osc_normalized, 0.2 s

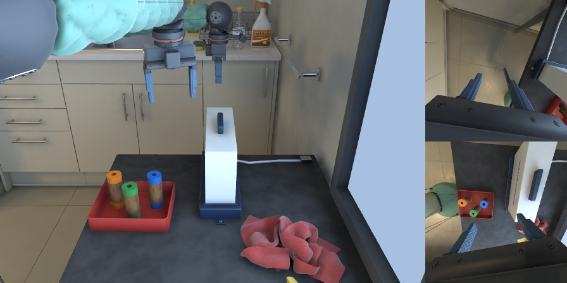R 723 128 1100, 1 0 -100, 98 19 1, 88. L 879 542 1001, 0 0 -100, -9 -100 0, 60. Camera 743 -679 1416, 8 87 -48, 100 -9 0

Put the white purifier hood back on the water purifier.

[-0.017, -0.010, 0.006, -0.006, 0.006, 0.015, -0.60, 0.003, 0.000, -0.003, 0.000, 0.000, 0.000, -0.08]
